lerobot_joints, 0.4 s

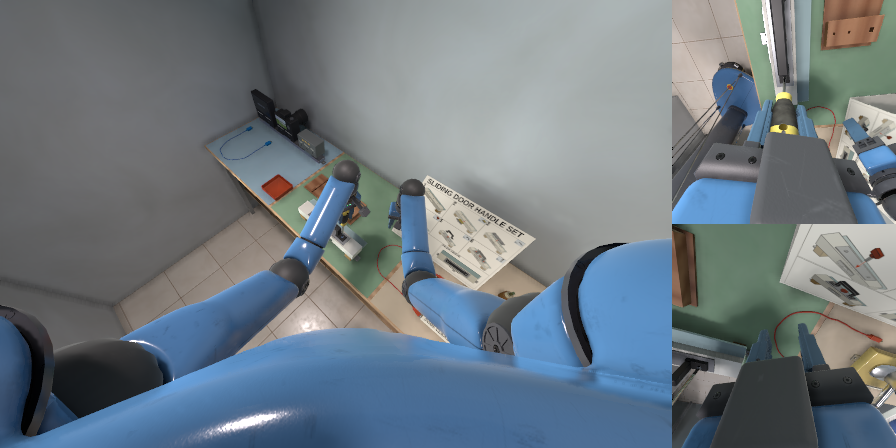R joints 10 18 80 0 -99 9, 541 -300 893, 0 0 -100, -33 -94 0, 40. L joints -33 33 75 0 -109 57, 535 -80 999, 0 0 -100, 40 -92 0, 33. Torso joints 774. Base. Camera 98 -7 1684, 51 -5 -86, -10 -100 0
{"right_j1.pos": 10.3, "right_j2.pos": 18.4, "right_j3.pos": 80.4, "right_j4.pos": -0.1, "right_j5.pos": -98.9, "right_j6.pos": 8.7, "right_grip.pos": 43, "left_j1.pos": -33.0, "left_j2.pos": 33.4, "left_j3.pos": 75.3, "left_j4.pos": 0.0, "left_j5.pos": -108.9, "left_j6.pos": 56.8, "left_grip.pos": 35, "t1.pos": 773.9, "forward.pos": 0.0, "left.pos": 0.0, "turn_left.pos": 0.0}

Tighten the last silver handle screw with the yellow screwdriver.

{"right_j1.pos": 10.3, "right_j2.pos": 18.3, "right_j3.pos": 80.4, "right_j4.pos": -0.1, "right_j5.pos": -98.9, "right_j6.pos": 8.7, "right_grip.pos": 43, "left_j1.pos": -33.0, "left_j2.pos": 33.9, "left_j3.pos": 74.5, "left_j4.pos": 0.2, "left_j5.pos": -108.6, "left_j6.pos": 107.4, "left_grip.pos": 24, "t1.pos": 773.9, "forward.pos": 0.0, "left.pos": 0.1, "turn_left.pos": 0.0}
